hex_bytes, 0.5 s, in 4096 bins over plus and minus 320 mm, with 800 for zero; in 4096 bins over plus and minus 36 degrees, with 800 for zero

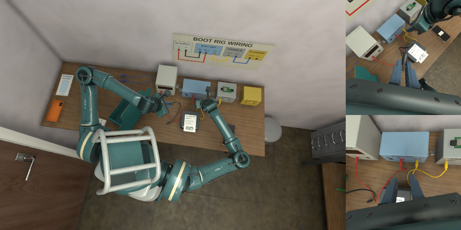R 177 1137 471, -10 86 50, 99 2 16, 28. L -18 970 378, 45 83 32, 41 13 -90, 11. Base. Camera 1322, 0 95 32, 100 0 0

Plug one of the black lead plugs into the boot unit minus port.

7CA78654BC59635475BFD8258BD94CA969FFDC0FF5800800800
